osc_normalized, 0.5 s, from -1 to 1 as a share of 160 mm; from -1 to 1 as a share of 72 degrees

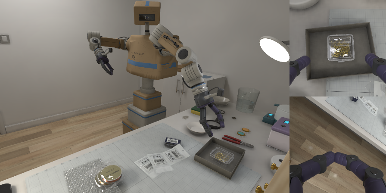R 419 128 234, -4 74 -67, 85 38 38, 0, tips 0 -11 143, 0 0 143. L 320 768 117, -4 56 -83, 100 5 -1, 82, tips 0 49 146, 0 -49 147. Camera 891 1013 428, -61 -72 -32, -77 64 3

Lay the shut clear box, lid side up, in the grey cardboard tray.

[0.000, 0.000, 0.000, 0.000, 0.000, 0.000, 1.00, 0.000, -0.147, 0.073, 0.000, 0.196, 0.132, 0.005, -0.006, 0.008, 0.000, 0.000, 0.000, -0.29, 0.000, 0.000, 0.000, 0.000, 0.000, 0.000]
